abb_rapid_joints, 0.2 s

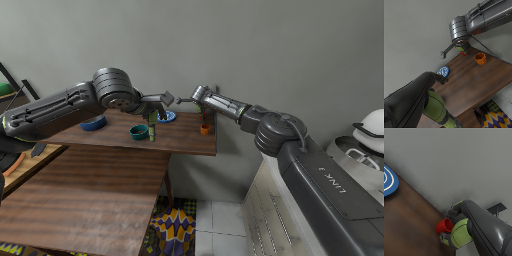R joints 97 2 -96 43 52 -62 55, 746 -56 1098, 25 -17 -95, 96 -6 27, 29, tips 15 23 124, 24 67 126, 6 67 125, -10 43 56, -22 42 51. L joints 99 43 -72 115 66 -88 62, 497 124 1178, 12 -3 -99, -98 14 -13, 96, tips 15 12 123, 23 -105 124, 6 -106 125, -10 -40 67, -22 -39 60. Torso joints 459. Base. Head 0 35. Camera 113 2 1445, 82 0 -58, 0 -100 0
T_ROB_R: MoveAbsJ [96.8,1.7,-96.2,42.7,52.5,-61.7,54.5], vmax, fine, tool0;
T_ROB_R: g_MoveTo 28.7;
T_ROB_R: Set_thumb [15.2,23.3,124.4];
T_ROB_R: Set_index [23.8,67.0,125.9];
T_ROB_R: Set_middle [6.1,66.9,125.3];
T_ROB_R: Set_ring [-9.9,43.2,56.4];
T_ROB_R: Set_little [-22.0,42.0,51.0];
T_ROB_L: MoveAbsJ [99.0,42.7,-72.2,115.0,66.4,-88.4,62.0], vmax, fine, tool0;
T_ROB_L: g_MoveTo 96.0;
T_ROB_L: Set_thumb [14.9,12.3,122.9];
T_ROB_L: Set_index [23.5,-105.3,124.4];
T_ROB_L: Set_middle [6.0,-106.0,125.0];
T_ROB_L: Set_ring [-9.9,-39.6,66.6];
T_ROB_L: Set_little [-21.6,-38.7,59.7];
Set_torso [459.2];
Set_base [0.0,0.0,0.0];
Set_head [0.1,35.0];

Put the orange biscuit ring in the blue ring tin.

T_ROB_R: MoveAbsJ [97.4,2.2,-95.9,43.7,52.6,-62.5,54.7], vmax, fine, tool0;
T_ROB_R: g_MoveTo 13.7;
T_ROB_R: Set_thumb [16.1,32.1,122.6];
T_ROB_R: Set_index [22.9,61.1,124.7];
T_ROB_R: Set_middle [6.0,64.9,124.0];
T_ROB_R: Set_ring [-10.0,42.7,56.8];
T_ROB_R: Set_little [-21.5,41.5,51.4];
T_ROB_L: g_MoveTo 89.2;
T_ROB_L: Set_thumb [14.9,0.3,123.9];
T_ROB_L: Set_index [23.5,-96.3,125.4];
T_ROB_L: Set_middle [6.0,-98.0,125.0];
T_ROB_L: Set_ring [-9.9,-39.6,66.4];
T_ROB_L: Set_little [-21.5,-38.7,59.7];
Set_base [-0.1,0.0,0.0];
Set_head [0.1,35.1];
